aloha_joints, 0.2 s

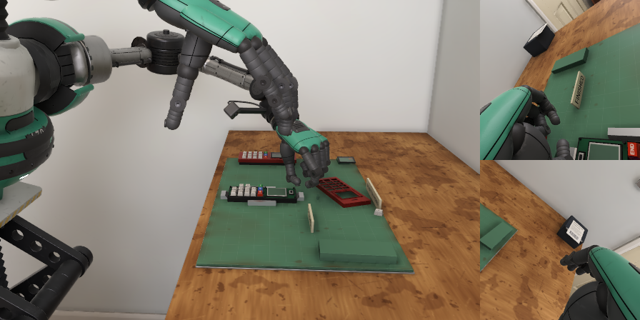R joints 6 121 34 119 102 -66 46, 496 -249 256, 0 0 -100, 100 0 0, 96, tips 15 -12 123, 21 106 124, 4 106 125, -13 107 122, -28 104 102. L joints 109 53 -104 97 108 -32 -25, 609 118 37, 16 -15 -98, -53 82 -21, 11, tips 18 -28 106, 18 -65 108, 7 -44 74, -10 -40 66, -22 -39 60. Torso joints 150. Base. Camera 541 -726 365, -6 95 -31, 100 7 0
[1.907, 0.933, -1.819, 1.691, 1.878, -0.550, -0.435, 0.12, 0.018, -0.028, 0.106, 0.018, -0.065, 0.108, 0.007, -0.044, 0.074, -0.010, -0.040, 0.066, -0.022, -0.039, 0.060, 0.097, 2.115, 0.587, 2.070, 1.778, -1.150, 0.809, 1.00, 0.015, -0.012, 0.123, 0.021, 0.106, 0.124, 0.004, 0.106, 0.125, -0.013, 0.107, 0.122, -0.028, 0.104, 0.102, 0.150, 0.000, 0.000, 0.000]

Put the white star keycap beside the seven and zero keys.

[2.058, 0.698, -1.993, 1.548, 1.538, -0.539, 0.146, 0.12, 0.018, -0.028, 0.106, 0.018, -0.065, 0.107, 0.007, -0.044, 0.074, -0.010, -0.040, 0.066, -0.021, -0.039, 0.059, 0.104, 2.114, 0.590, 2.067, 1.783, -1.157, 0.806, 1.00, 0.015, -0.012, 0.123, 0.021, 0.106, 0.124, 0.004, 0.106, 0.125, -0.013, 0.107, 0.122, -0.028, 0.104, 0.102, 0.148, 0.000, 0.000, 0.000]
